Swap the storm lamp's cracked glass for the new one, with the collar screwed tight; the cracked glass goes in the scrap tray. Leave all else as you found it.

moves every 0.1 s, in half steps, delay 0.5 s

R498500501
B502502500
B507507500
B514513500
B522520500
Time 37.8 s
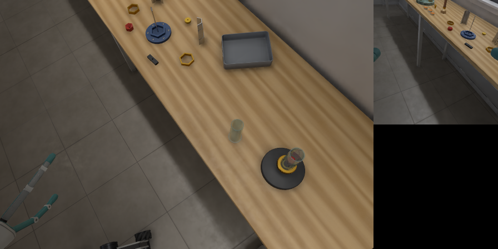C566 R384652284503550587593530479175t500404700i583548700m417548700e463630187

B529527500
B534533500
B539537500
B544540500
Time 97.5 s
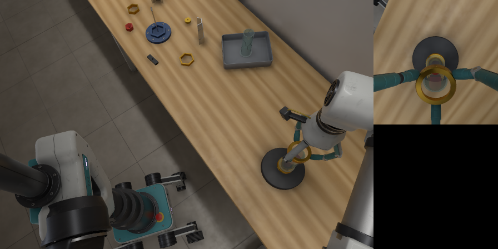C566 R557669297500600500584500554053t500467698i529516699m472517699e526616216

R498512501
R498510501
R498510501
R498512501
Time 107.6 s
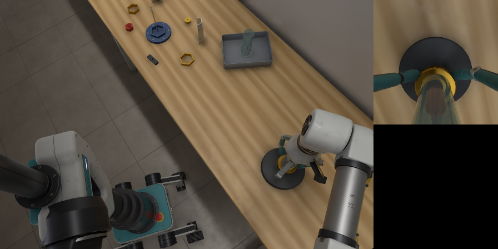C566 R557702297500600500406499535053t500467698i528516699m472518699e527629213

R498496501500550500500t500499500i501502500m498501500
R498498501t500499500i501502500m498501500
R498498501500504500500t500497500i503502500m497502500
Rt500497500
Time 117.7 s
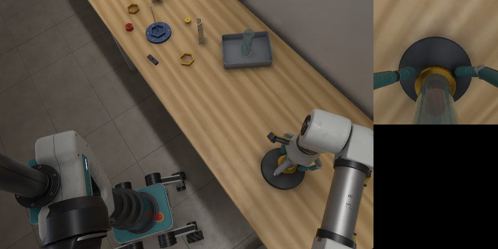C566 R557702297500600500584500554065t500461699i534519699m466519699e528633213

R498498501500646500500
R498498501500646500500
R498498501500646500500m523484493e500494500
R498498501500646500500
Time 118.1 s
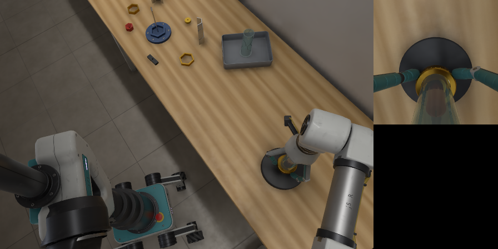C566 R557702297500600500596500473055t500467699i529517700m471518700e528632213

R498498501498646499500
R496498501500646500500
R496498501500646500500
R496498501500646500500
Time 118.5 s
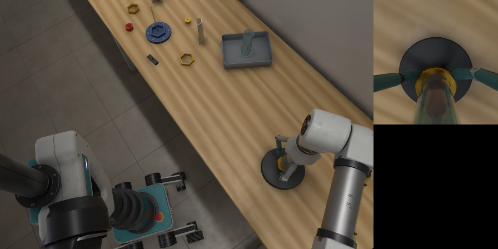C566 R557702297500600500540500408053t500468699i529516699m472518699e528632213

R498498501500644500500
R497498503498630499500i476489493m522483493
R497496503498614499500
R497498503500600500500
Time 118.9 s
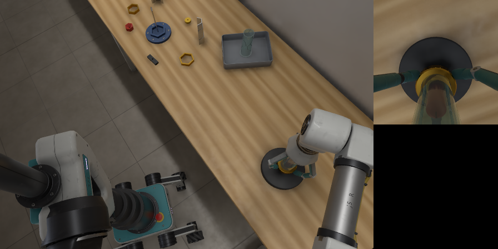C566 R557703297500600500455500411053t500468699i529516699m472518699e528631213

R498498501500592500500e499494498
R498496501500574500500
R497496503500554500500
R497498503500540500500
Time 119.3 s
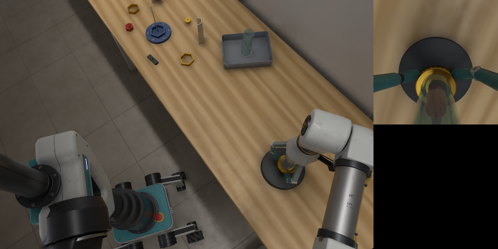C566 R557703297500600500404500473053t500467699i529516699m472517699e528631213

R497496503501534498500
R497496503501532498500
R498498501500498500500
hold
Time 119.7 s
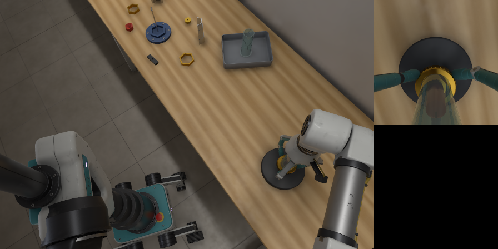C566 R557703297500600500403500525053t500467699i528516699m471517699e528630213

hold
hold
hold
R497498503500512500500
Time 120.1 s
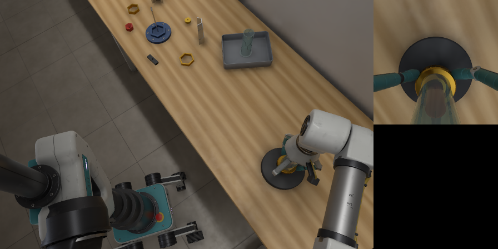C566 R557703297500600500410500544053t500467699i529516699m472517699e528629213

R497498503499524498500
R497498503499534498500
R497498503498538499500
R497498503500540500500
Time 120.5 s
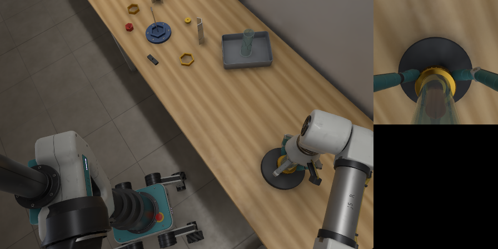C566 R557703297500600500407500538053t500467699i528517699m471516699e528630213

R499498504500540500500
R498498501500540500500
R498498501500540500500m521483493
R498498501500540500500
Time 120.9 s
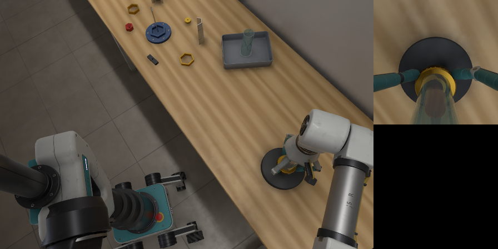C566 R557703297500600500414501551053t500467699i528516699m472517699e528629213

R498498501500538500500
R498498501500526500500
R498498501500514500500i475492494m520481493
hold
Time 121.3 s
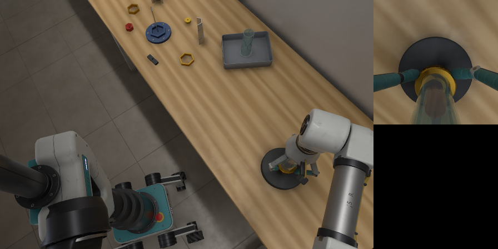C566 R557703297500600500428500570053t500467699i529515699m472517699e528629214

hold
R498498501500500500500i474493494m519480493
hold
hold
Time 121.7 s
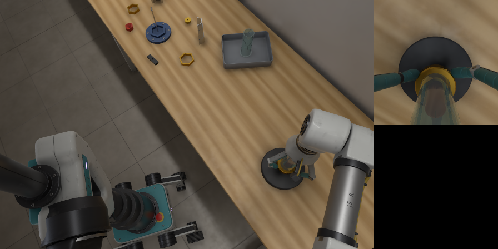C566 R557703297500600500443500582053t500467699i530514699m473518699e528629213

Ri474493493m518479492
hold
Rt500516496i477493494m518484494
Rt500507498i489497498m508491498
Rt500499500i501500500m500500501
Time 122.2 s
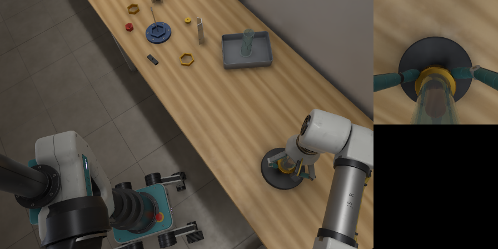C566 R557703297500600500443500582053t500467699i529514699m472518699e528629213

Ri501501500m499501500
Rt500499500i501501500m498501500
Rt500499500i501502500
Rt500497500i503502500m497501500
Rt500493500i506505500m494503500
Ri505504500m494502500
Ri503503500
R498496501i501502500m498500500
R498482501t500494501i505504501m494503501
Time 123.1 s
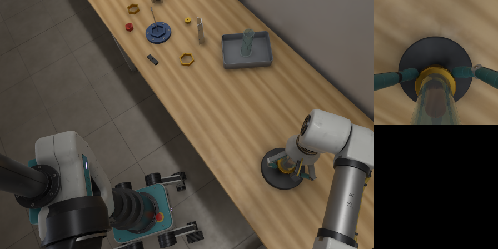C566 R557703297500600500443500582059t500464699i532516699m470519699e528629213

R498462501t500492501i507505501m492504501
R498428501m494504500
R498400501
R496378501
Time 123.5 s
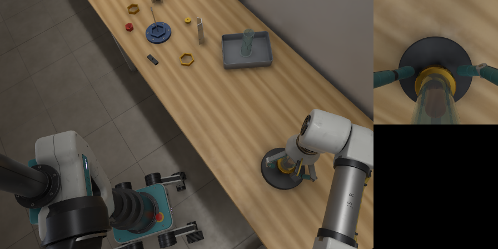C566 R557703297500600500443500582071t500458699i537520699m464521699e528629213

R496368501
R491364493508494494500
R488366484522486487500
R476386458540476476500
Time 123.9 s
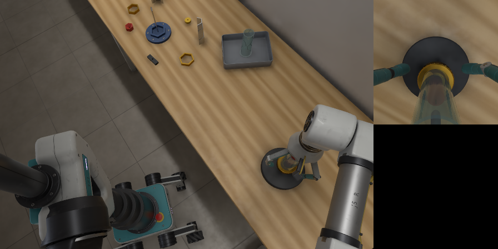C566 R557695297500600500444500583087t500450700i543525700m457525700e527627213

R464412434555466466500
R456444411562462457500
R449468401563462451500
R447484400560464448500e360604278
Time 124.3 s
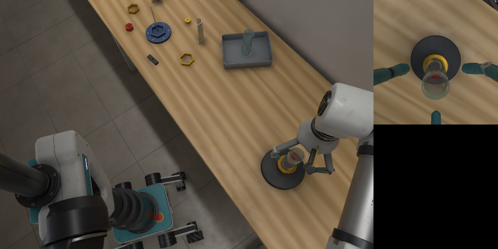C566 R557673297502600503442499581088t500450700i544525700m457526700e526617214

R446492402558466448500
R453496416546474453500
R464496436535482462500
R477496464522488475500
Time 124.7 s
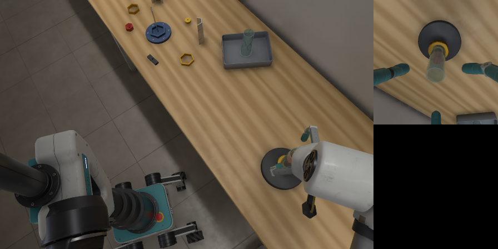C566 R553658287519591536426489566088t500450700i544525700m457526699e518618186

R489498487
hold
R497498503502500501500
hold
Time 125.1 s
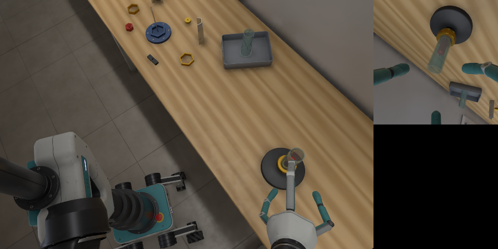C566 R545655273534566567413496549088t500450700i544525700m457526699e491634150

hold
hold
hold
hold
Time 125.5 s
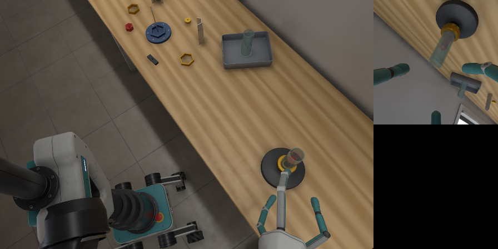C566 R544654270536558573411500545088t500450700i544525700m457526699e478636142

hold
R498498501
hold
hold
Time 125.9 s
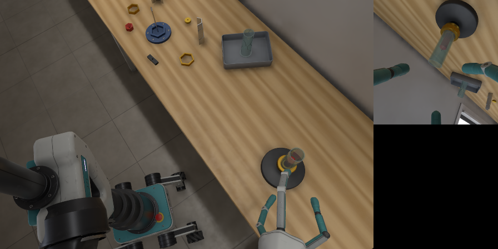C566 R544655270536558573411499545088t500450700i544525700m457526699e478636142

hold
hold
hold
hold
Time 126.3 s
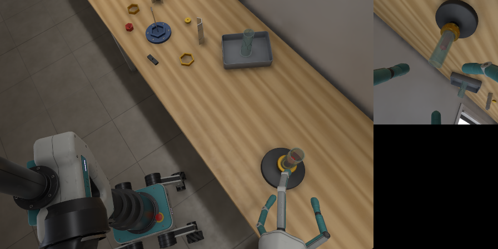C566 R544655270536558573411499545088t500450700i544525700m457526699e478636141

hold
hold
hold
hold
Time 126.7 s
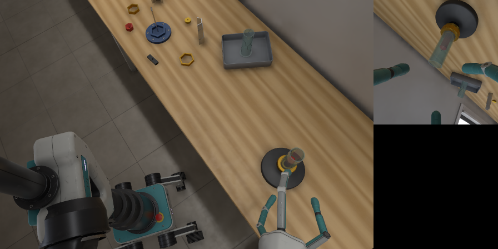C566 R544655270536558573411499545088t500450700i544525700m457526699e478636141

done
